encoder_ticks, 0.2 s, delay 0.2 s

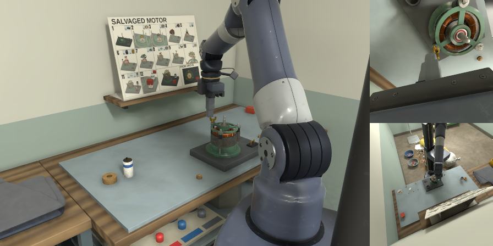R joints 46 41 73 0 67 78, 412 -368 159, 0 1 -100, -82 57 1, 0. Torso joints 534. Base. Camera -24 585 514, 46 -82 -35, -87 -49 0
2575,2511,2878,2050,2808,2936,0,534,0,0,2048

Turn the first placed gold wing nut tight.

2573,2520,2874,2051,2803,2938,0,534,0,0,2048
